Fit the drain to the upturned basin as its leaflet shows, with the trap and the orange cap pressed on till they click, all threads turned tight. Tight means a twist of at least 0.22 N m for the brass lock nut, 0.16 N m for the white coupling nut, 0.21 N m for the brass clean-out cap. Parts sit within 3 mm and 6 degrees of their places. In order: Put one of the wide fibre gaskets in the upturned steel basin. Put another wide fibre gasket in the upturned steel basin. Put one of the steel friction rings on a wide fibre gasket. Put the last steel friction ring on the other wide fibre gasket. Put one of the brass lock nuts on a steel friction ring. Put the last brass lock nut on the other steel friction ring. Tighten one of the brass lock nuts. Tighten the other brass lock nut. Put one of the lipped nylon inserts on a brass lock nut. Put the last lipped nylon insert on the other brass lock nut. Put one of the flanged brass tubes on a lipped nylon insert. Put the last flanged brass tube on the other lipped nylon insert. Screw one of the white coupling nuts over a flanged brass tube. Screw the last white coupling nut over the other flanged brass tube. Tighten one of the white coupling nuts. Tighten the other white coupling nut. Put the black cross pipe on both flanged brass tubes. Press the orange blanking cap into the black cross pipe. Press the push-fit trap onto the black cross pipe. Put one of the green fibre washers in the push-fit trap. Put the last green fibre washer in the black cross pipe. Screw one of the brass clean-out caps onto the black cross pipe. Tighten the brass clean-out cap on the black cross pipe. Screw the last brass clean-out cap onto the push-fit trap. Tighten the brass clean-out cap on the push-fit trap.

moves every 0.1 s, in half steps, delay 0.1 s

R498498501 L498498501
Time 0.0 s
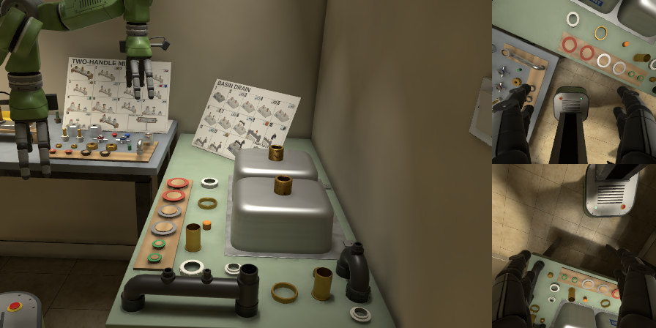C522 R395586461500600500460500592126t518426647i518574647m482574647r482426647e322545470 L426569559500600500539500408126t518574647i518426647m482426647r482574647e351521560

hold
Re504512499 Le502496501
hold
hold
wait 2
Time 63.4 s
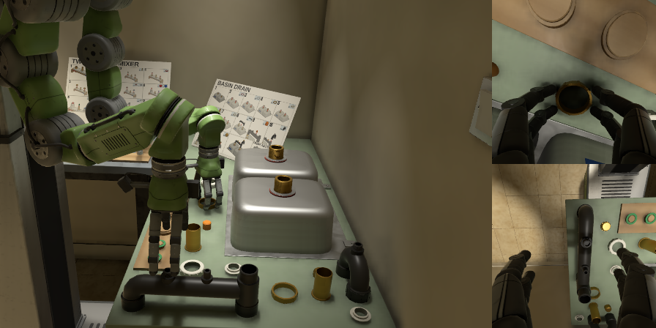C522 R471611425500600500497500600126t518426647i518574647m482574647r482426647e407574461 L478651548500600501460500592049t518533647i518467646m482468647r482533647e402587558

Lt500497499i500505499m500505499r500495499
Lt500492497i500513496m500513496r500487496
Lt500487496i500520494m500520494r500480494
L498500501500498500500i500519495
L498484501500486500500m500518495r500482495
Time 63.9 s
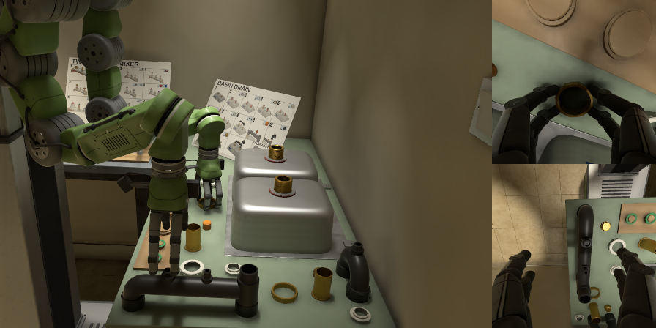C522 R471611425500600500497500600126t518426647i518574647m482574647r482426647e407574461 L478652548500600500460500592043t519530646i518470646m482471646r482530646e402587558

L499460502500472500500
L505424504500460500500
L511394505500450500500
L527380514500444500500
L543382524499444502500
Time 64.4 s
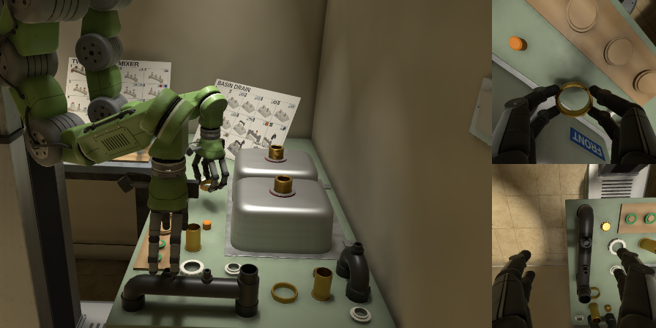C522 R471611425500600500497500600126t518426647i518574647m482574647r482426647e407574461 L480634549501600500432500573043t519530646i518470646m482471646r482530646e403586558

L560402531499448502500
L571424534500454500500
L578436540500456500500
L591442551500452500500
L606446557501446498500
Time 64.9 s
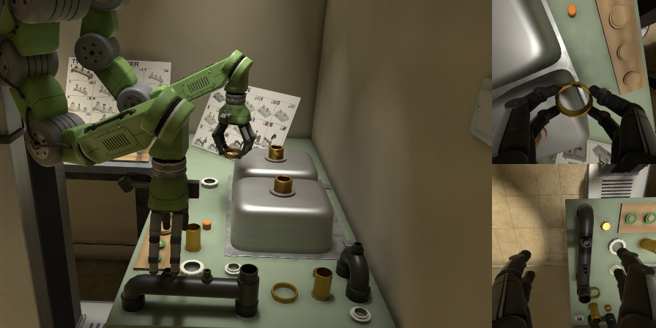C522 R471611425500600500497500600126t518426647i518574647m482574647r482426647e407574461 L499611558500600500406500534043t519530646i518470646m482471646r482530646e424578557

L613452561501444498500
L608464558501444498500
L592488549501444498500
L568510537501448498500
L535524521501458496500
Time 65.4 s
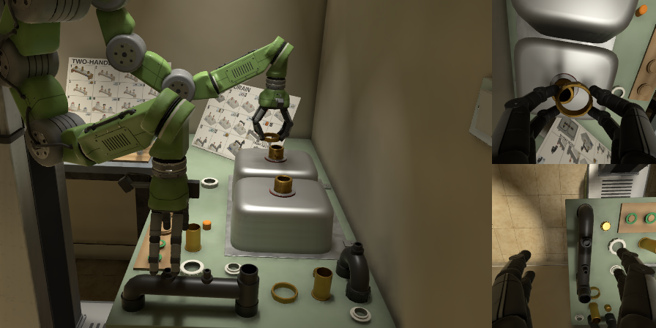C522 R471611426500600500497500600126t518426647i518574647m482574647r482426647e407574461 L527604573499600499402499482043t519530646i518470646m482471646r482529646e454567563

L513526506501470496500
L500514500
L498502499501496498500
hold
hold
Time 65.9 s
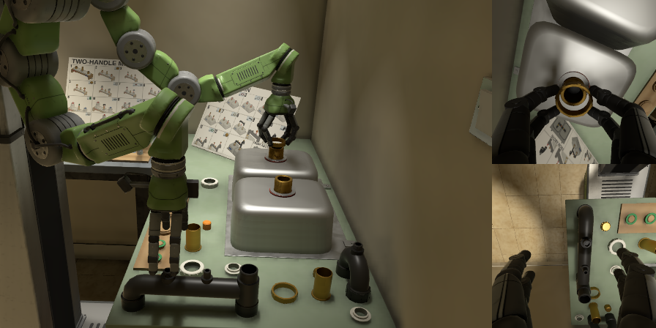C522 R471611425500600500497500600126t518426647i518574647m482574647r482426647e407574461 L530608574500600500407500464043t519530646i518470646m482471646r482530646e457569564

hold
hold
hold
L498502499
L501508498
L501514498
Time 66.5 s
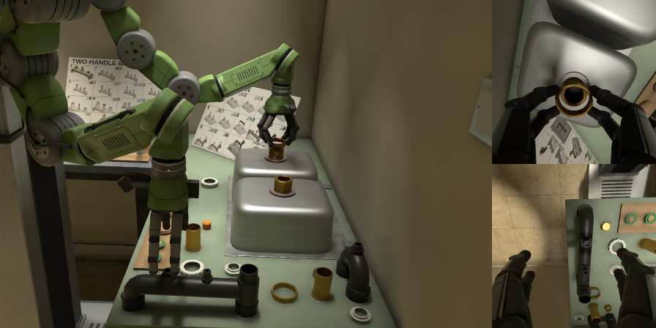C522 R471611426500600500497500600126t518426647i518574647m482574647r482426647e407574461 L530609574500600500407500464043t519530646i518470646m482471646r482530646e457569564

L498516499
L498520501
L498526499
L498526499
L498516499
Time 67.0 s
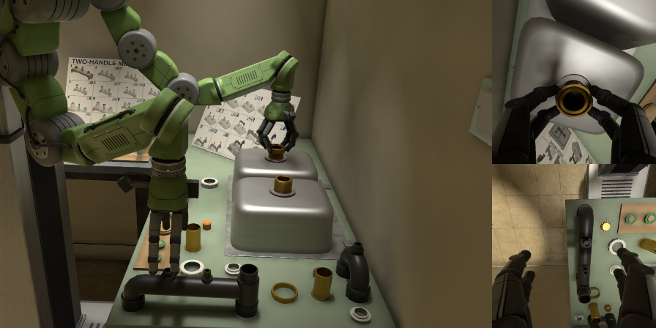C522 R471611426500600500497500600126t518426647i518574647m482574647r482426647e407574461 L530614574500600500407500464043t519530646i518471646m482471646r482530646e457571564

L498508499
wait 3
Lt500490498i501513497m501513497r501486497
Lt500497499i500504499m500505499r500495499
Lt500501500i500499500m500499500r500501500
Lt500501500i500499500m500499500r500501500
Lt500502500i500498500m500498500r500501500
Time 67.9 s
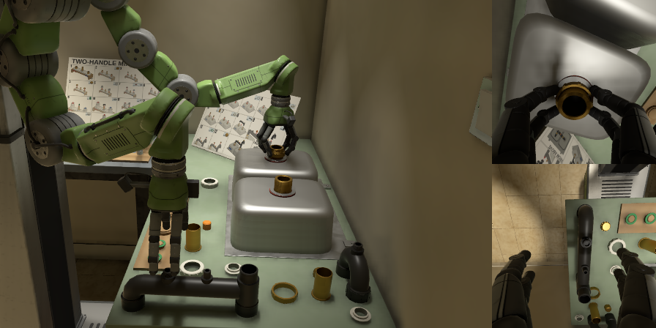C522 R471611426500600500497500600126t518426647i518574647m482574647r482426647e407574461 L530617574500600500407500464046t519531646i518469646m482470646r482531646e456571564

Lt500502500i500498500m500498500r500502500
Lt500505500i500495500m500495500r500504500
Li500495500m500494500r500505500
hold
Lm500498500
Lr500501500
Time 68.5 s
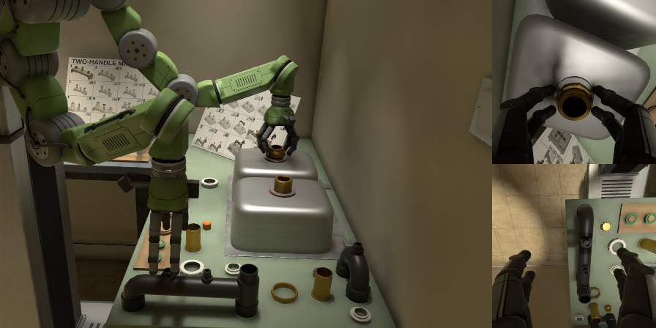C522 R471611425500600500497500600126t518426647i518574647m482574647r482426647e407574461 L531617574500600500407500464057t519537646i518464646m482463646r482537646e456571564

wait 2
R504500501500486500500t500505500i500495500m500495500r500505500 L498482499
R514498502500470500500t500511500i500489500m500489500r500511500e507486496 L496468501e506496502
R527498506500454500500t500512500i500489500m500489500r500511500e515476492 L492464500500502500500e504496501
R539498510501444498500t500510499i500489499m500489499r500511499e510488495 L485464500500504500500e498494501
R555500512501440498500t500507500i500489500m500489500r500511500 L465458500500506500500
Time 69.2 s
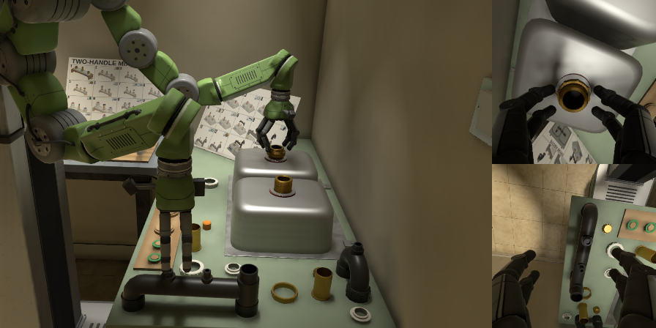C522 R474611426499600500477500597112t518436647i518564647m482564647r482436647e409571460 L530612574500600500407500464057t519537646i518464646m482463646r482537646e456571564

R568500516500438500500t500505500i500489500m500489500r500511500 L448450501500506500500
R575498521501438498500t500505500i500488500m500488500r500512500 L452456500
R579498522499438498500t500506500i500489500m500489500r500511500 L464468502499504502500
R579500522499438498500t500507500i500489500m500489500r500511500 L481484501
R580500526501440498500t500508500i500489500m500489500r500511500 L494496500
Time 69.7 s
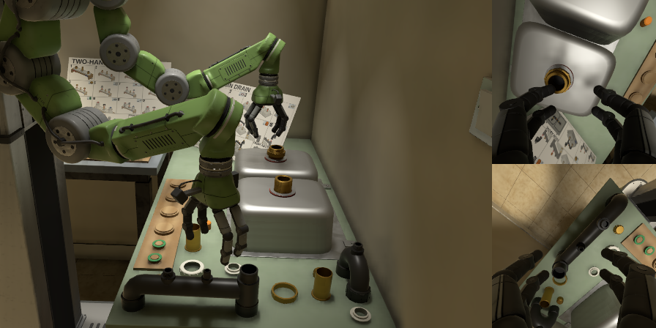C522 R493612431499600500427500568086t518446647i518548647m482548647r482452647e423569455 L520601574501600500405501469057t519537646i518464646m482463646r482537646e448567563

R579500528501440498500t500509500i500495500m500495500r500505500
R579500530501438498500t500509500i500495500m500495500r500505500
R574506533501438498500t500509500
R569512535501440498500t500502500i500491499m500491499r500509499
R560526535501440496500t500516497i500473493m500473493r500528493
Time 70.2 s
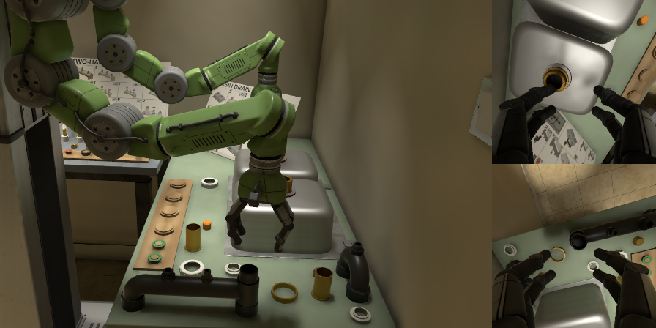C522 R515613438499600500401499516063t518459647i518538647m482538647r482462647e441565453 L519601574500600500405500469057t519537646i518464646m482463646r482537646e448566563

R550540530501438496500t500502500i500498500m500498500r500502500
R537556524499438498500t500501500i500507501m500507501r500493501
R528568519499440498500
R517576513501440498500
R508574509501438498500
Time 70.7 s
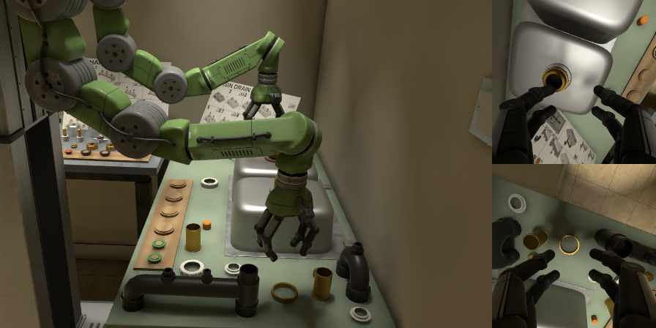C522 R528626446499600500409499459054t518463646i518534646m482534646r482466646e452564454 L519601574500600500405500469057t519537646i518464646m482463646r482537646e448566563

R503562503501438498500
R500550500501440496500
R498534499501450496500
R496520499501464498500
R498508499500480500500
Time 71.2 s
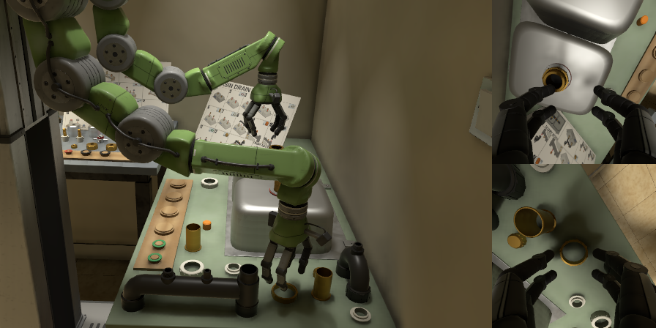C522 R530641447500600500444500417057t518463646i518537647m482537647r482464647e454566454 L519601574500600500405500469057t519537646i518464646m482463646r482537646e448566563

hold
hold
hold
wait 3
R496496499
hold
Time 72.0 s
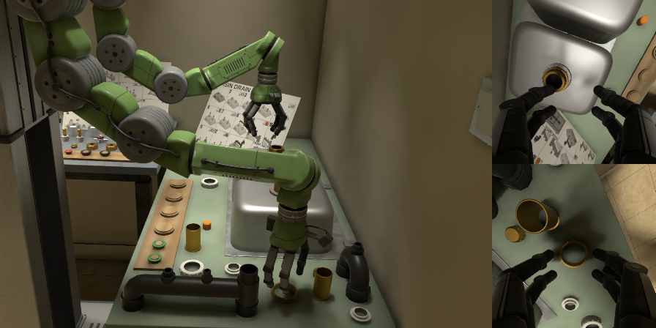C522 R530643447500600500452500412057t518463646i518537647m482537647r482464647e454566454 L519601574500600500405500469057t519537646i518464646m482463646r482537646e448566563

hold
hold
R500508500
R500518500
R500530500
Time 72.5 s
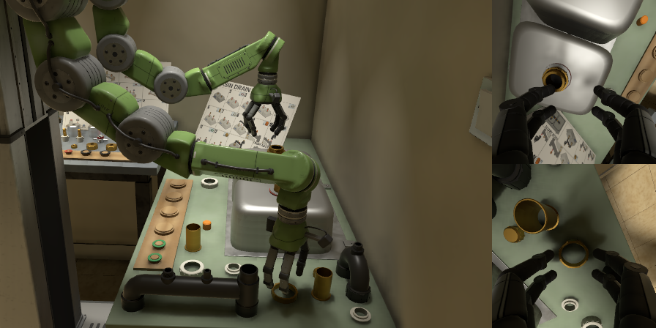C522 R530644447500600500452500412057t518463646i518537647m482537647r482464647e454567454 L519601574500600500405500469057t519537646i518464646m482463646r482537646e448566563

R500538500t500503500i500497500m500497500r500503500
R498532499t500508500i500492500m500492500r500508500
R498520499t500512500i500488500m500488500r500512500
R498508499499500498500t500505500i500496500m500496500r500504500
Rt500503499i500494499m500494499r500506499
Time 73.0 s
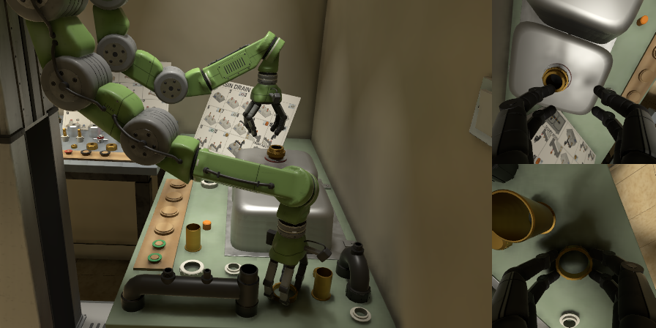C522 R530651447500600500452500412046t518469647i518531647m482531647r482469647e456567454 L519601574500600500405500469057t519537646i518464646m482463646r482537646e448566563

Rt500508497i500486496m500486496r500513496
Rt500513496i500479494m500480494r500520494 L498498499
hold
R498496499i500481495
R498482499500492500500
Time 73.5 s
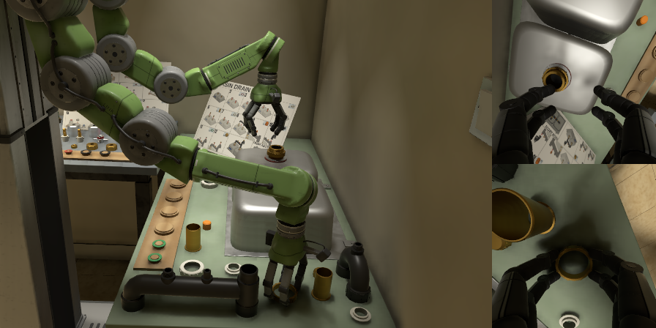C522 R530651447500600500452500412044t519470646i518530646m482530646r482470646e456568454 L519600574500600500405500469057t519537646i518464646m482463646r482537646e448566563

R499460504500480500500
R499432525500470500500
R499410552500464500500
R498404581500462500500
R498408602499462502500
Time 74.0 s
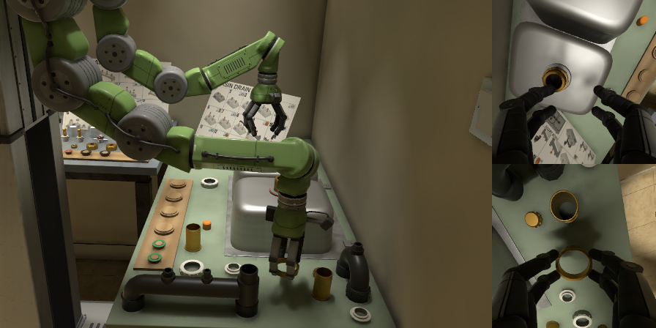C522 R530636454501600500474500403044t519470646i518530646m482530646r482470646e453566456 L519600574500600500405500469057t519537646i518464646m482463646r482537646e448566563

R499418613499460502500
R500422617502460501500
R498426616502460501500
R498428616499460502500
R499432621499462502500
